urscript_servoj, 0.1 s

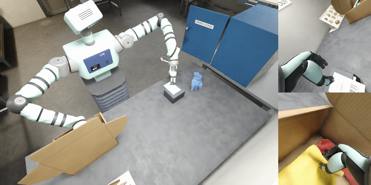R joints 91 70 -118 112 67 -40 93, 439 -250 30, -27 11 -96, 96 3 -27, 2, tips 13 33 103, 18 47 104, 3 48 105. L joints 18 105 -28 117 114 -34 -2, 424 370 174, 7 -5 -100, -85 52 -9, 35, tips 13 -16 104, 18 -63 106, 3 -63 106. Torso joints 294. Base. Camera 884 -138 925, -54 28 -79, 54 84 -7
servoj([1.5883, 1.2143, -2.0652, 1.9609, 1.1751, -0.6911, 1.6146]) # right
rq_move(250) # right
set_thumb([0.013, 0.033, 0.103]) # right
set_index([0.018, 0.047, 0.104]) # right
set_middle([0.003, 0.048, 0.105]) # right
servoj([0.3212, 1.8300, -0.4881, 2.0440, 1.9865, -0.5867, -0.0382]) # left
rq_move(146) # left
set_thumb([0.013, -0.016, 0.104]) # left
set_index([0.018, -0.063, 0.106]) # left
set_middle([0.003, -0.063, 0.106]) # left
set_torso([0.294])
set_base([0.000, 0.000, 0.0000])

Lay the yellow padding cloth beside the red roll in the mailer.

servoj([1.5759, 1.2190, -2.0615, 1.9709, 1.1526, -0.6941, 1.6310]) # right
rq_move(255) # right
set_thumb([0.013, 0.039, 0.102]) # right
set_index([0.018, 0.043, 0.103]) # right
set_middle([0.003, 0.047, 0.104]) # right
rq_move(147) # left
